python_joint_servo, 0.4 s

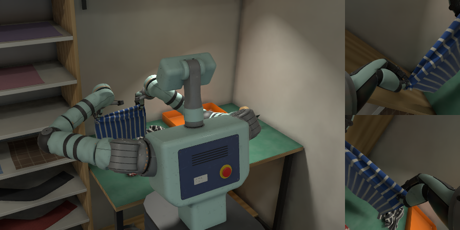R joints 71 22 -30 99 64 -128 94, 602 -49 243, 18 0 -98, 98 0 18, 0, tips 14 38 102, 18 49 105, 4 50 104. L joints 78 55 -49 108 76 -101 94, 602 152 242, 18 1 -98, -98 1 -18, 0, tips 14 -35 103, 18 -46 105, 3 -43 104. Torso joints 196. Base. Camera -886 624 1013, 78 -44 -44, -48 -87 2
right.servo_j([1.244, 0.392, -0.528, 1.729, 1.120, -2.227, 1.647])
right.gripper.move(0.000)
right.move_thumb(0.014, 0.038, 0.102)
right.move_index(0.018, 0.049, 0.105)
right.move_middle(0.004, 0.050, 0.104)
left.servo_j([1.362, 0.962, -0.853, 1.877, 1.328, -1.767, 1.639])
left.gripper.move(0.000)
left.move_thumb(0.014, -0.035, 0.103)
left.move_index(0.018, -0.046, 0.105)
left.move_middle(0.003, -0.043, 0.104)
torso.move(0.196)
base.move(0.000, 0.000, 0.000)

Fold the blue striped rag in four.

right.servo_j([1.170, 0.385, -0.475, 1.944, 1.310, -2.536, 1.859])
right.move_thumb(0.015, 0.046, 0.098)
right.move_index(0.017, 0.041, 0.102)
right.move_middle(0.004, 0.047, 0.103)
left.servo_j([1.388, 1.004, -0.874, 2.064, 1.427, -1.906, 1.840])
left.move_thumb(0.014, -0.046, 0.098)
left.move_index(0.017, -0.035, 0.101)
left.move_middle(0.004, -0.041, 0.103)
